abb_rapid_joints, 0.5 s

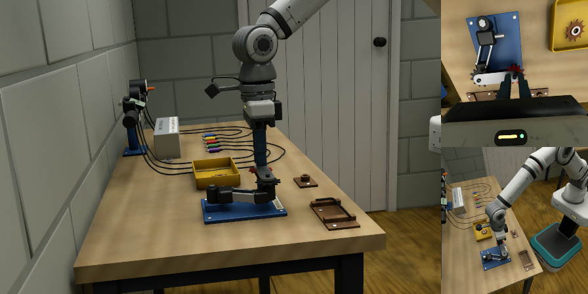R joints 0 46 79 0 55 -163, 700 0 88, 0 0 -100, -30 -95 -1, 14. Torso joints 489. Camera 1099 828 352, -35 -91 -25, -93 37 -7
MoveAbsJ [0.1,45.7,79.0,0.3,55.0,-162.6], vmax, fine, tool0;
g_MoveTo 13.8;
Set_torso [488.9];

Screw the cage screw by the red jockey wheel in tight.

MoveAbsJ [0.1,45.8,79.0,0.4,54.9,-163.6], vmax, fine, tool0;
g_MoveTo 0.7;
